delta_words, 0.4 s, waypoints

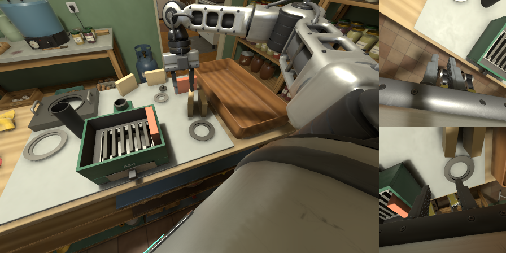R -21 294 426, 8 97 -23, 98 -3 21, 46. L -416 185 60, -16 97 21, 78 0 62, 18. Base. Head -38 50. Camera 473, 0 76 64, 100 0 0

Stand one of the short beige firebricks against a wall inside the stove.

R right 70 down 25 away 61 tipaway 12 cw 4 tipleft 3
